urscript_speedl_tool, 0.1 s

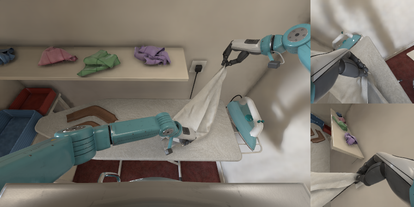R 299 379 486, -22 96 19, -72 -30 63, 0, tips 15 38 123, 21 49 125, 6 40 121. L 139 646 234, 0 100 0, -98 0 -18, 0, tips 13 -41 126, 22 -49 125, 2 -51 125. Base. Head 0 54. Camera 1586, 0 81 58, 100 0 0

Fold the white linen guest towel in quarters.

speedl(in_tool([0.000, 0.000, 0.000, 0.00, 0.00, 0.00]), a=5) # right
rq_move(255) # right
set_thumb([0.000, 0.000, 0.000]) # right
set_index([0.000, 0.000, 0.000]) # right
set_middle([0.000, 0.000, 0.000]) # right
speedl(in_tool([0.000, 0.000, 0.000, 0.00, 0.00, 0.00]), a=5) # left
rq_move(255) # left
set_thumb([0.000, 0.000, 0.000]) # left
set_index([0.000, 0.000, 0.000]) # left
set_middle([0.000, 0.000, 0.000]) # left
set_base([0.000, 0.000, 0.00])
set_head([0.00, 0.00])
